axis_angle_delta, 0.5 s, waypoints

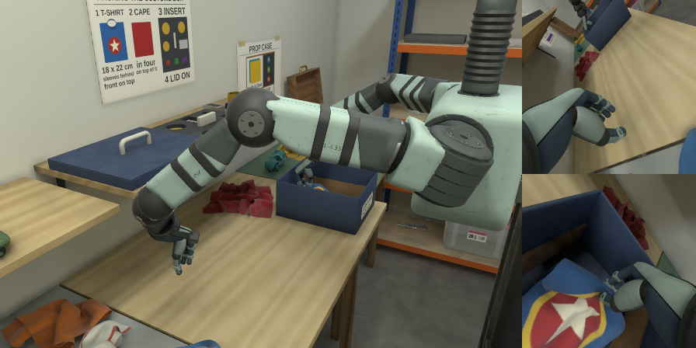R 550 -407 75, -31 0 -95, 95 1 -31, 0, tips 13 34 103, 18 47 105, 3 48 105, -10 43 103. L 558 277 161, -2 9 -100, -27 96 9, 30, tips 13 -18 104, 17 -61 106, 4 -61 105, -11 -61 103. Base. Camera 38 841 693, 45 -80 -39, -87 -49 0

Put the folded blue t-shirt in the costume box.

right position: 0.6 0.0 -1.2; rotation: 0.05 -1.00 0.00 3.9; thumb: 0.2 1.7 -0.7; index: -0.1 -1.1 -0.4; middle: 0.0 -0.6 -0.3; ring: 0.0 0.0 0.0
left position: 0.0 0.0 0.0; rotation: -0.39 0.75 -0.53 0.1; thumb: 0.0 0.0 0.0; index: 0.0 0.0 0.0
base: -0.1 0.0 0.0
